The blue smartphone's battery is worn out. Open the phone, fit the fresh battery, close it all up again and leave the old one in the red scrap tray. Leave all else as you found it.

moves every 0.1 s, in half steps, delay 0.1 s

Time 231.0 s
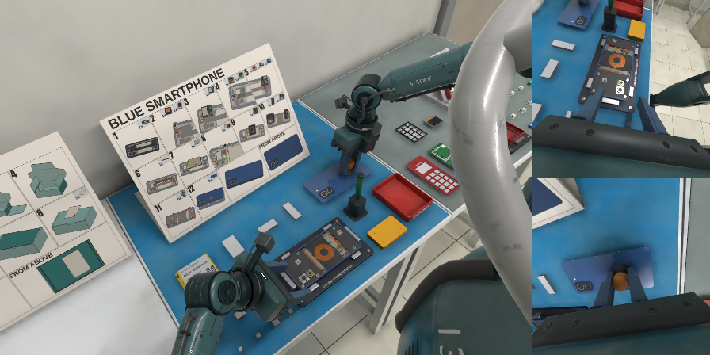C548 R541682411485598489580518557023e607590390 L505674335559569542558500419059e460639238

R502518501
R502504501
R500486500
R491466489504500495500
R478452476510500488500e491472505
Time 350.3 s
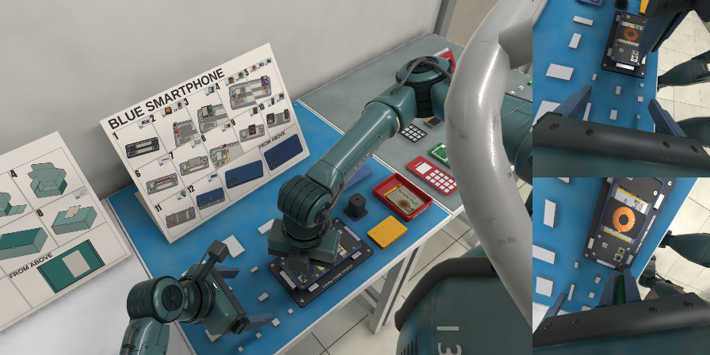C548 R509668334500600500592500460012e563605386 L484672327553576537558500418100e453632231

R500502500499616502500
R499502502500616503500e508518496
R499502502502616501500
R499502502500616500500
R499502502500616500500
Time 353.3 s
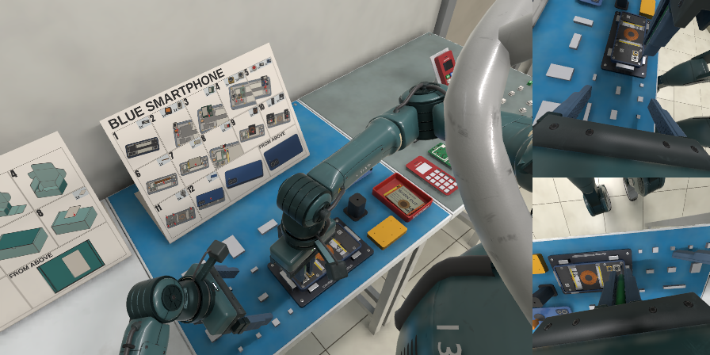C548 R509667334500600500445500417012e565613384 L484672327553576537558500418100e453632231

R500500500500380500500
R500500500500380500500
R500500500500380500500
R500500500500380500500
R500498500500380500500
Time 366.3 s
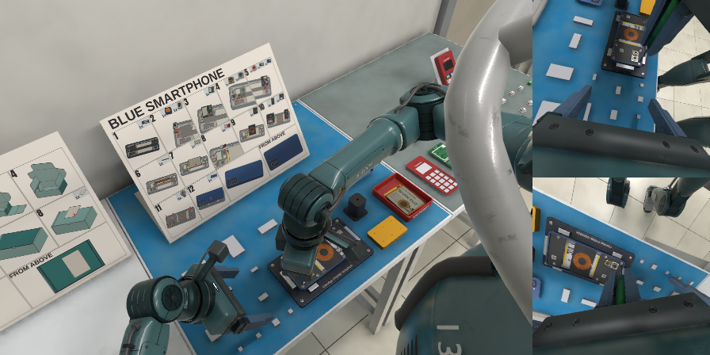C548 R509667334500600500493500400012e565614383 L484672327553576537558500418100e453632231

R500500500500380500500
R500500500500380500500
R500500500500380500500
R500500500500380500500e494472508
R500500500500380500500
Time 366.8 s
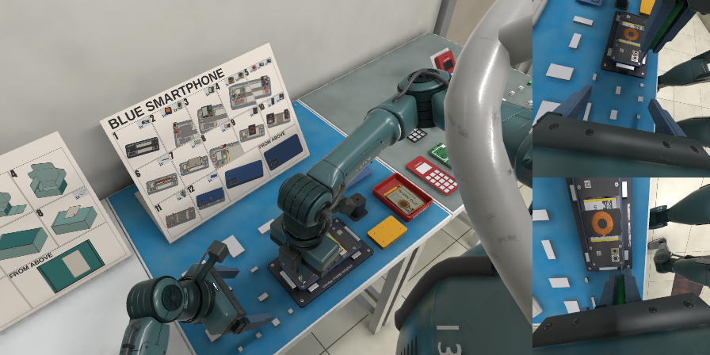C548 R509667334500600500585500448012e564608385 L484672327553576537558500418100e453632231

R499498502500380500500
R500498500500380500500
R500500500500380500500
R500502500500380500500
R499500502500378500500
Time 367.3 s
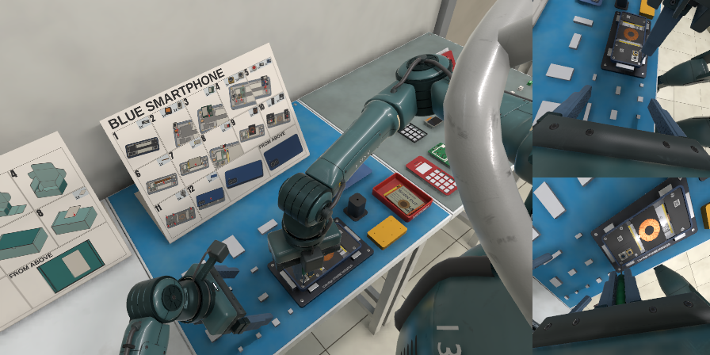C548 R508667334500600500591501541012e563603386 L484672327553576537558500418100e453632231

R500500500500378500500
R500500500500380500500
R500500500500380500500
R498500499500380500500
R500502500502388501500e488476498
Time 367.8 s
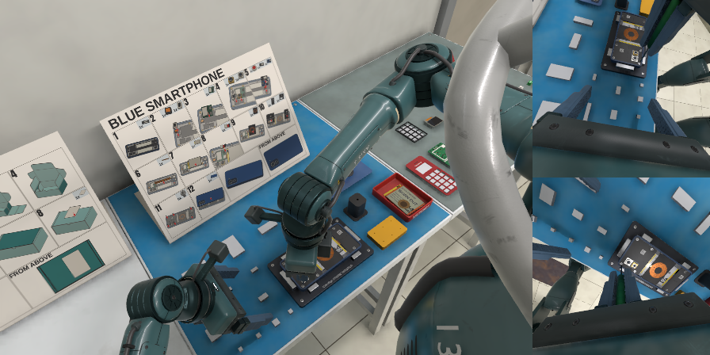C548 R508667334500600499494501600012e561598386 L484672327553576537558500418100e453632231

R500506500502428501500
R500510500500472500500
R500510500
hold
hold
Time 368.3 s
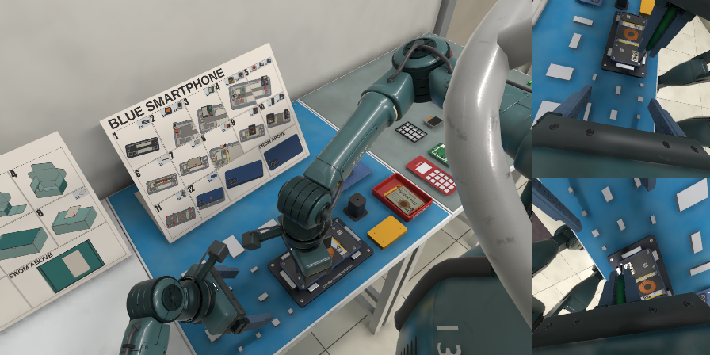C548 R508668334500600500462500593012e560596386 L484672327553576537558500418100e453632231

hold
R500502500500500500500
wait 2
R500504500500550500500
R500504500500598500500
R500504500500620500500
R500504500498616499500
R500504500497592500500
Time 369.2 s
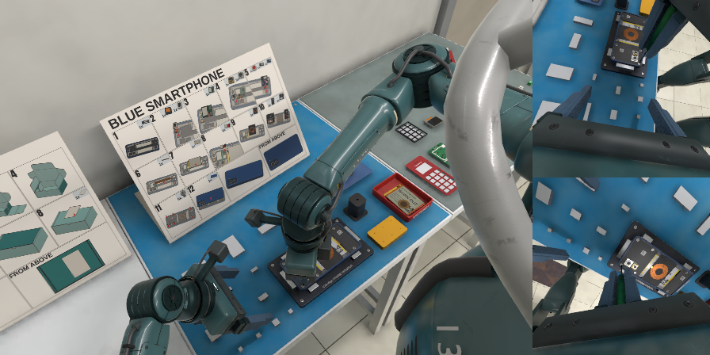C548 R508668334500600501526499597012e560599386 L484672327553577537558500418100e453632231

R502504501499562502500
R500500500500498500500
hold
hold
hold
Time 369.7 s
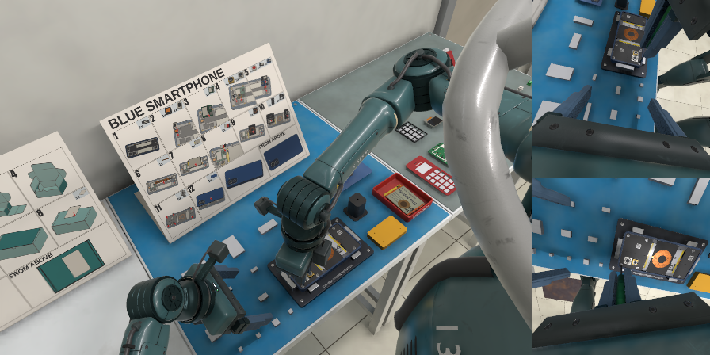C548 R508668334500600500547500588012e561601386 L484672327553576537558500418100e453632231

hold
R500492500
R500486500
R500490500
R500500500
R501508498
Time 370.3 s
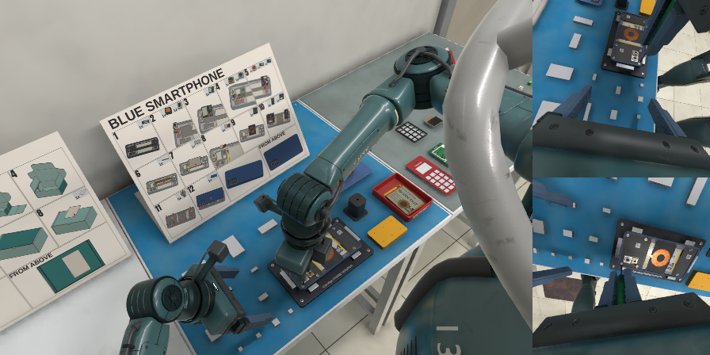C548 R508666334500600500548500588012e561600386 L484672327553576537558500418100e453632231

R501512498
R500510500
hold
hold
hold
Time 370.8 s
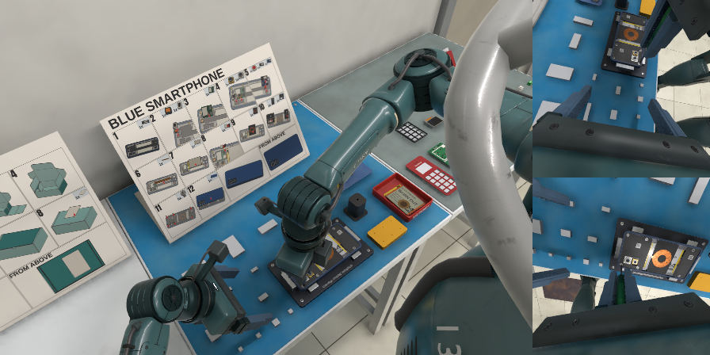C548 R508668334500600500548500588012e561601386 L484672327553576537558500418100e453632231

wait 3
R498504499500524500500
R498504499500550500500
R498506499499562502500
R500506500499560502500
R500506500499546502500
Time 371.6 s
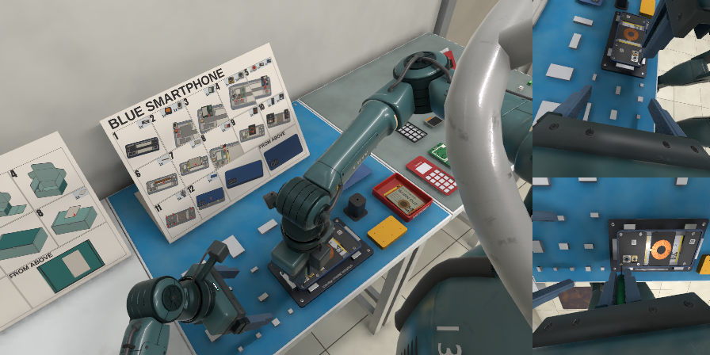C548 R508668334500600500570500571012e561602386 L484671327553576537558500418100e453632231

R500506500500532500500
R500506500500524500500
R500506500500522500500
R500506500500520500500
R500506500500520500500
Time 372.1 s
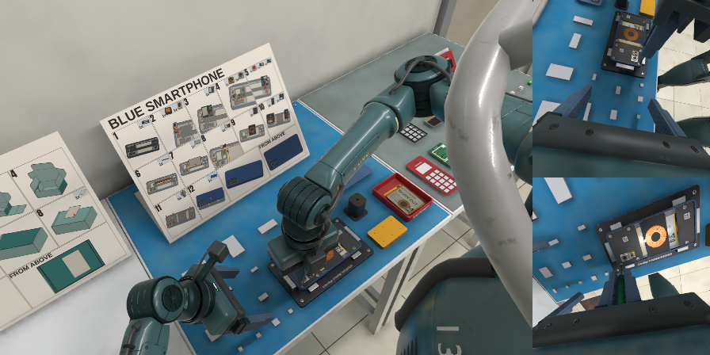C548 R508668334500600500588500547012e562604386 L484672327553576537558500418100e453632231

R500506500500522500500
R500506500499522502500
R500506500499522502500
R500506500500522500500
R500500500500492500500
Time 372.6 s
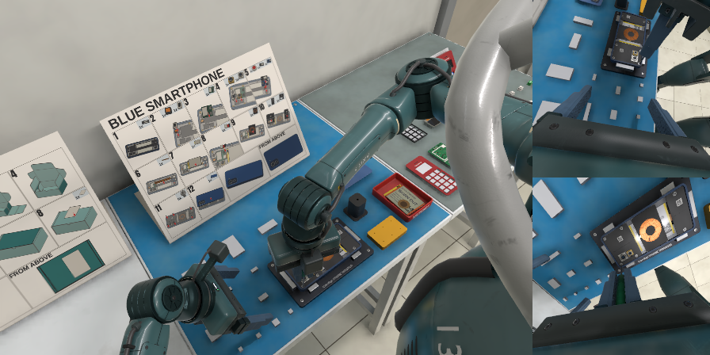C548 R509668334500600500596500529012e563605386 L484671327553576537558500418100e453632231

hold
hold
hold
hold
R500494500
R500488500500492500500
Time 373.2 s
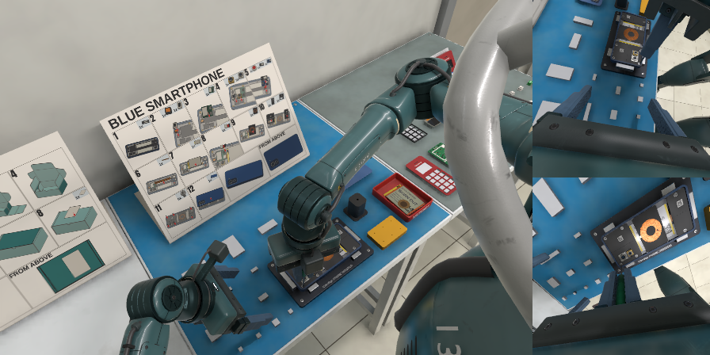C548 R509668334500600500594500533012e563605386 L484671327553576537558500418100e453632231

R505486507500454500500
R513490513500412500500
R523494519500390500500
R530498523501386498500
R527502520501386498500
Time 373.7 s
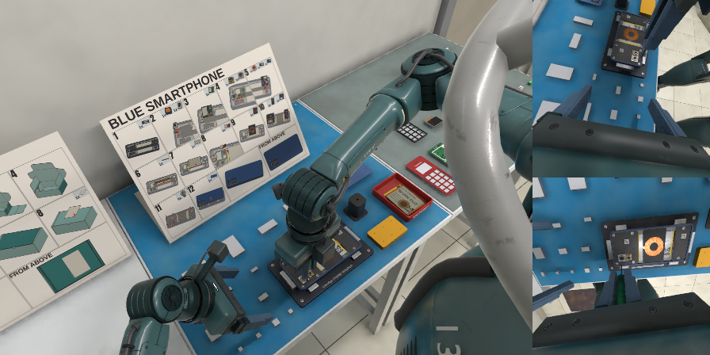C548 R511666337500600500565500576012e565601387 L484672327553576537558500418100e453632231

R521506515501384498500
R511506509498384499500
R503502503498392499500
R500500500500430500500
hold
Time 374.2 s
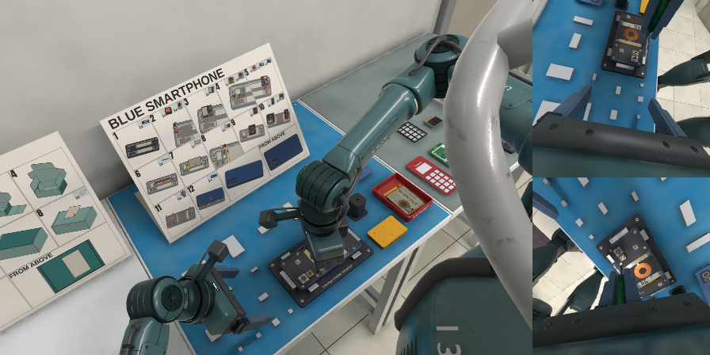C548 R515666340501600500462500593012e570596389 L484672327553576537558500418100e453632231

hold
R499500502500500500500
hold
hold
hold
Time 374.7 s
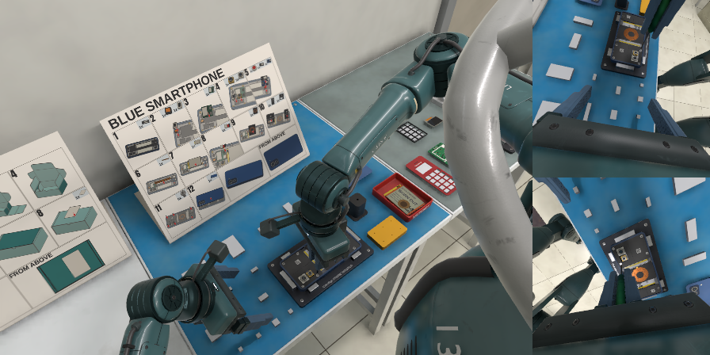C548 R515667340501600500457500590012e570596389 L484672327553576537558500418100e453632231

R501500498
R501502498
R501504498
hold
R500502500
R500502500
R502504501
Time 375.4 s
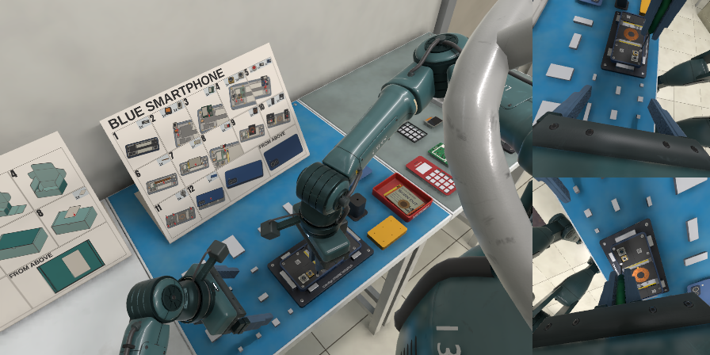C548 R516667340500600500457500591012e570597389 L484672327553576537558500418100e453632231

hold
R502502501
R501502498
R500504500
R500502500500508500500
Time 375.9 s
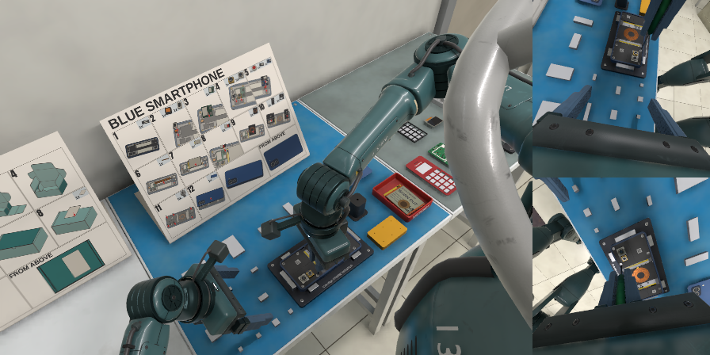C548 R516668340501600500458500591012e570597389 L484672327553576537558500418100e453632231

R500502500500548500500e500500500
R500502500500592500500
R500502500500616500500
R500502500502622501500
R500502500502622501500
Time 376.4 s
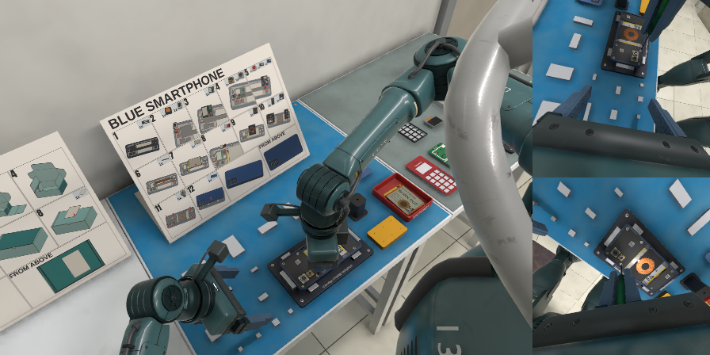C548 R516668340501600500512500599012e570599389 L484672327553576537558500418100e453632231

R502500501500622500500
R502502501499622502500
R502502501502622501500
R500502500502622501500
R500500500500622500500e507516498
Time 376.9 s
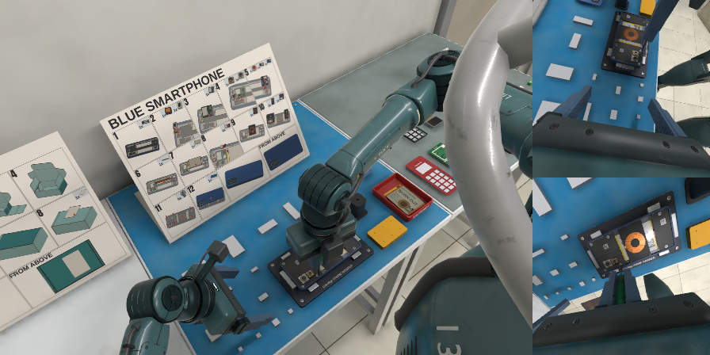C548 R516668340500600500594500534012e572604389 L484672327553576537558500418100e453632231

R500500500500622500500
R500500500502620501500
R498500499502620501500
R498500499502620501500
R498500499502622501500
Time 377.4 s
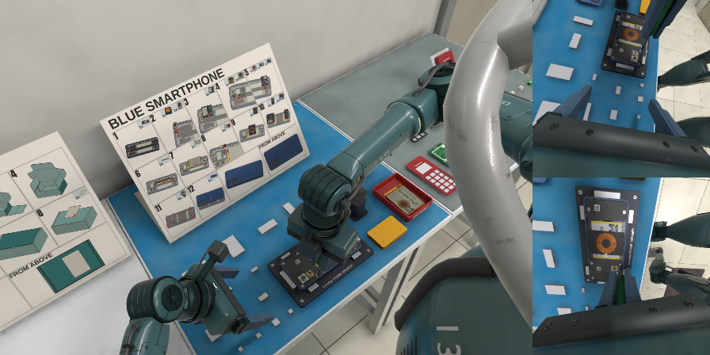C548 R517668340500600500573500431012e574609387 L484671327553576537558500418100e453632231

R499502502502622501500
R499502502502622501500e507518495
R499502502502622501500
R497502500502622501500
R497502500502622501500
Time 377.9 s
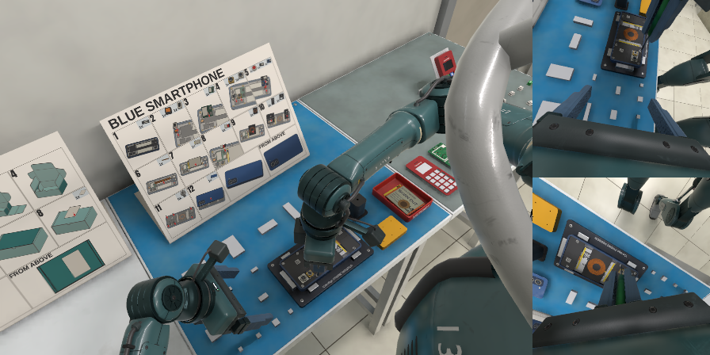C548 R517668339501600500472500404012e575615386 L484671327553576537558500418100e453632231

R499502502502622501500
R500502503502622501500
R500502503501622498500
R500502503501618498500e502522488
R500502503501602498500
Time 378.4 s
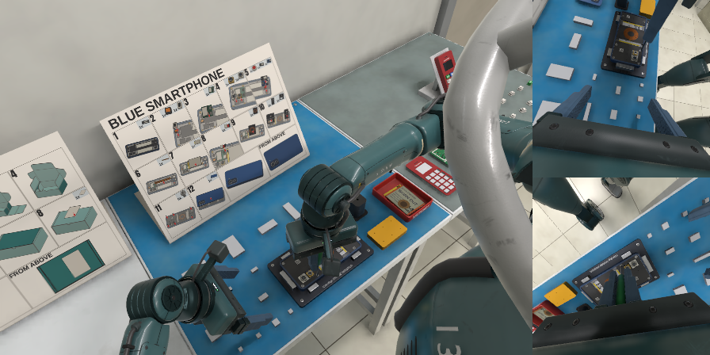C548 R516668339500600500400500493012e577624382 L484672327553576537558500418100e453632231

R500502503501580498500
R500502503501546498500
hold
hold
hold
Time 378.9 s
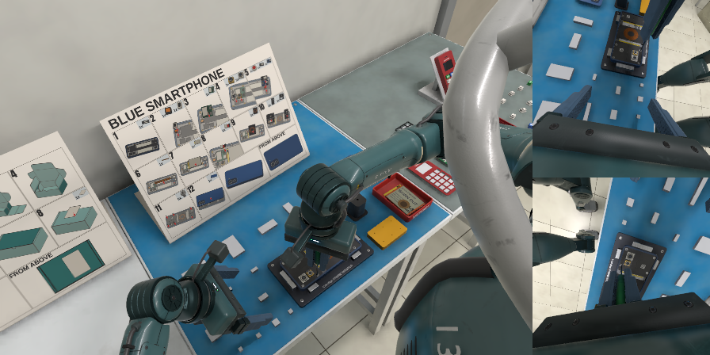C548 R516668339500600500409500541012e578626381 L484672327553576537558500418100e453632231

R502496501
R502490501501492498500
R502490501501452498500
R502494501503408500500
R502498501502388501500
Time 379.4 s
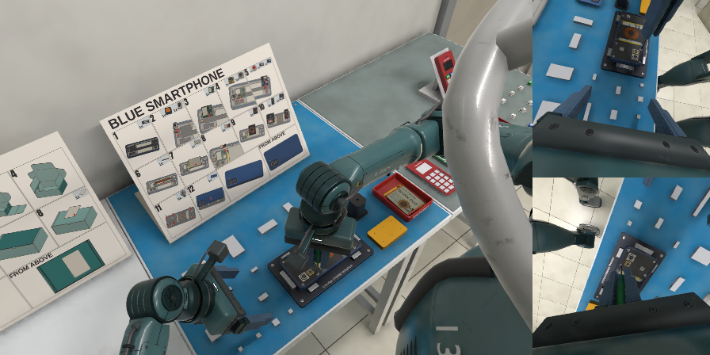C548 R516667339500600500400500510012e577623382 L484672327553576537558500418100e453632231

R503498500500382500500
R501500498498384499500
R502500501500384500500
R500500500500384500500
R500498500500384500500
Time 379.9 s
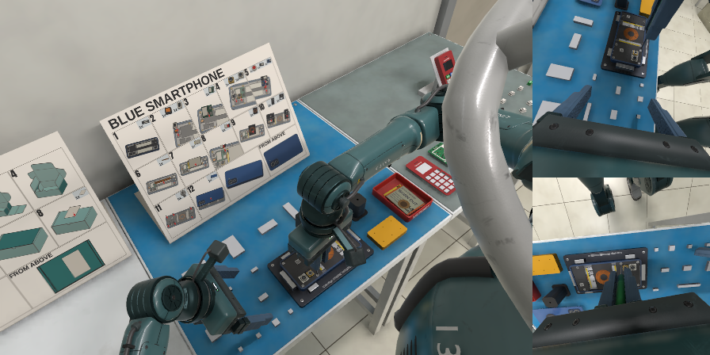C548 R516667339500600500435500424012e576618384 L484672327553576537558500418100e453632231

R500498500500386500500e494470510
R502500501500386500500
R502500501500384500500
R502500501498384499500
R500498500498384499500
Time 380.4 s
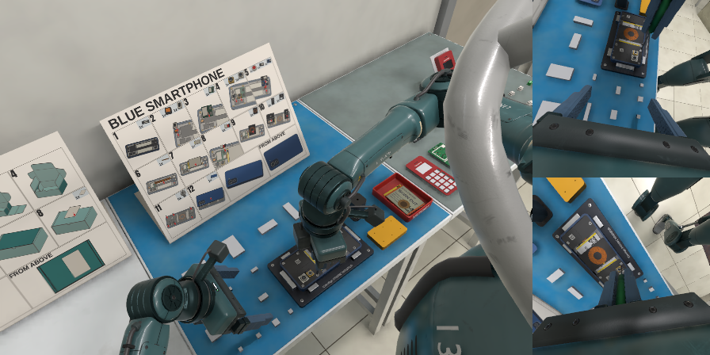C548 R516667340500600500543500410012e574611387 L484672327553576537558500418100e453632231

R500500500500384500500
R500500500500384500500
R500500500500384500500
R500500500498384499500
R500500500498382499500
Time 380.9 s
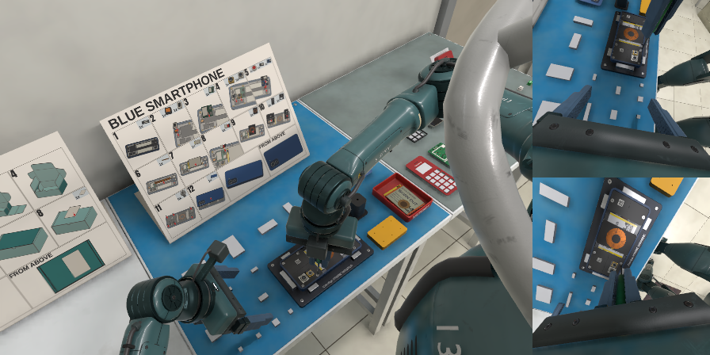C548 R516667340500600500598500482012e573607388 L484672327553576537558500418100e453632231

R499500502500384500500
R500500500500384500500e493476505
R500500500500384500500
R500500500500384500500
R500500500500384500500
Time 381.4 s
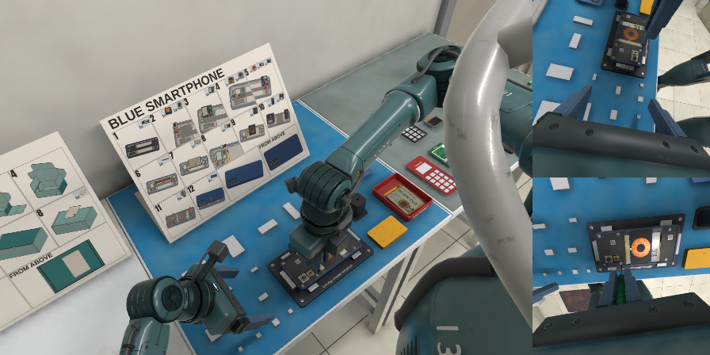C548 R516667340500600500564500577012e572602389 L484672327553576537558500418100e453632231

R498498499500384500500
R498500499498384499500
R498502499498392499500
R500506500500430500500
R500508500502472501500
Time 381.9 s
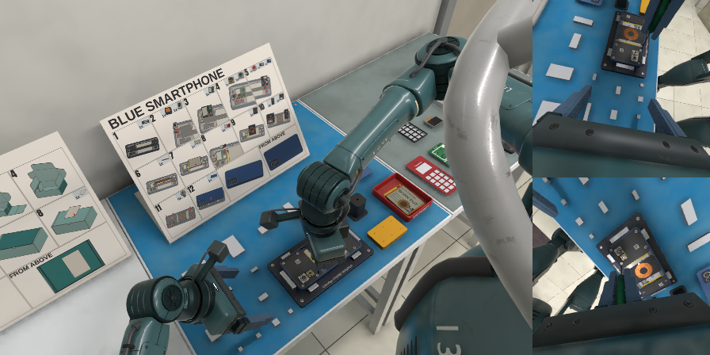C548 R516667340500600500468500595012e570598389 L484672327553576537558500418100e453632231

R500508500
R500506500500508500500
R502502501498546499500
R502502501500590500500
R503502500500612500500e504512498
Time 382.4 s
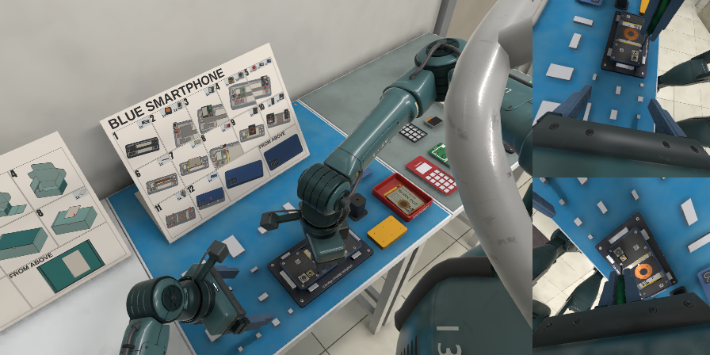C548 R516668340500600500497500600012e571600389 L484672327553576537558500418100e453632231

R501502498500616500500
R500502500500616500500
R500502500500616500500
R500502500500614500500
R500502500499614502500
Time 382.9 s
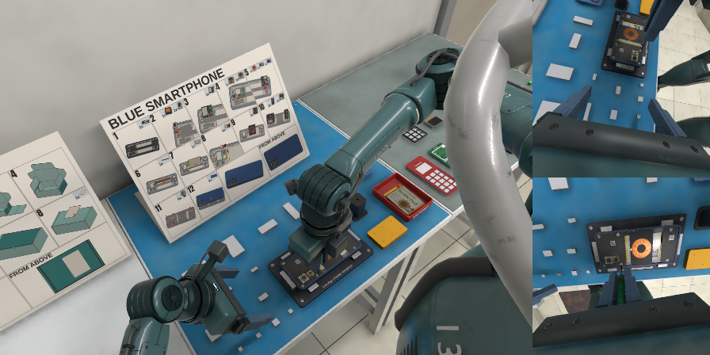C548 R516668340500600501579499561012e572603389 L484672327553576537558500418100e453632231

R500502500499616502500
R500502500500616500500
R500502500500616500500
R501504498500616500500e505516497
R501504498500616503500
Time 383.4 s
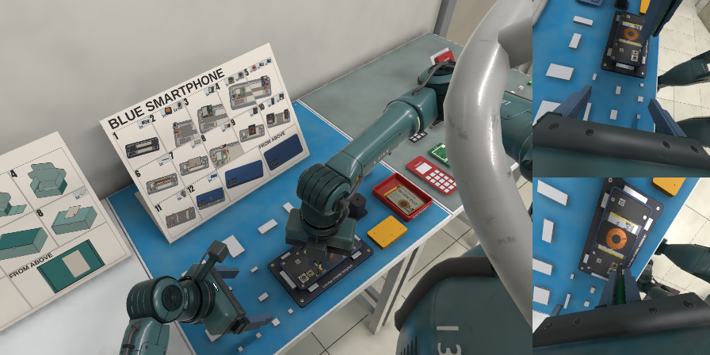C548 R516668340500600500588500453012e574609387 L484672327553576537558500418100e453632231

R501502498500616500500
R500502500500616500500
R500504500500616500500
R500504500500616500500
R500504500500616500500
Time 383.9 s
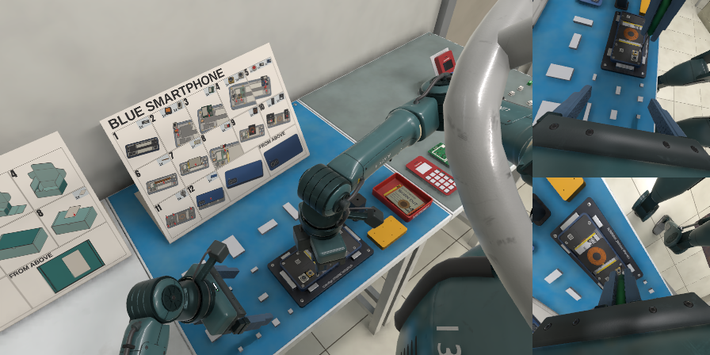C548 R516668339500600500514500401012e575613386 L484671327553576537558500418100e453632231

R500504500500616500500
R500504500500616500500
R500504500500614500500
R500504500500616500500e503520490
R500502500501616498500
